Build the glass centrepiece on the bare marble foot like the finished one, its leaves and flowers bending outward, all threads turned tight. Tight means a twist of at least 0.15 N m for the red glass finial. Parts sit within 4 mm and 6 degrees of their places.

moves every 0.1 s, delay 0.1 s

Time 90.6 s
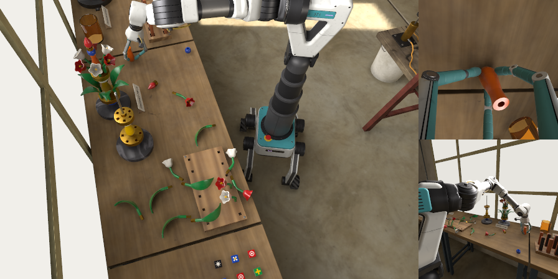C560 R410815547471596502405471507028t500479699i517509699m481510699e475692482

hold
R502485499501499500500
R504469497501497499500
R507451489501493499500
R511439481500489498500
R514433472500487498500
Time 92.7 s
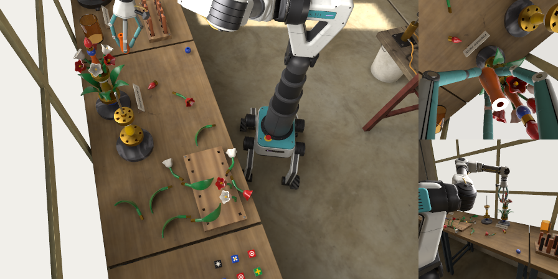C560 R427733482482597486422478441028t500480699i517510699m481511699e522660446

R505463431498481500500t500508498i484495495m516493495e513491500
R504467429498480500500e507495501
R502473427498480501500e502498501
R500478426497479501500
R499485430497480502500
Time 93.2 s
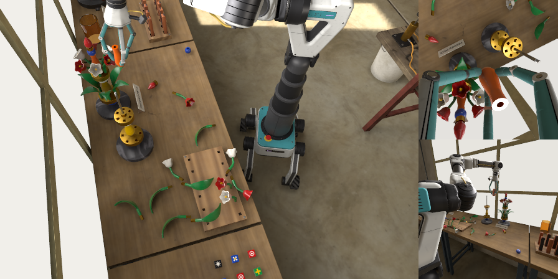C560 R429718451487597481442477422028t500480699i516510699m481511699e530656445

R497493438497480502500i485495495m516494495
R497503453497483502500
R497509468497486502500
R499508484497491501500
hold
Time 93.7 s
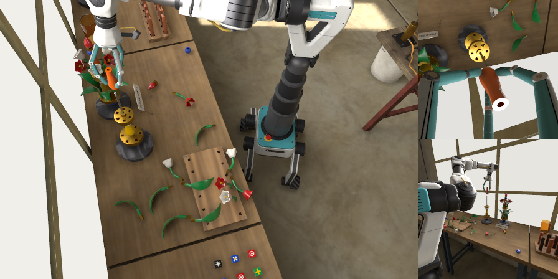C560 R428716427491596475463474411028t500480699i516510699m481511699e528658445

hold
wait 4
R502498502
hold
hold
R502500502502500500500
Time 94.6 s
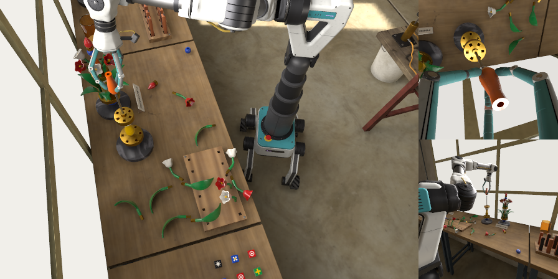C560 R428718424492596473469471409028t500480699i516510699m481511699e528658445

R502503502503500500500
R501506502
R501507502
R501507502
R502506502
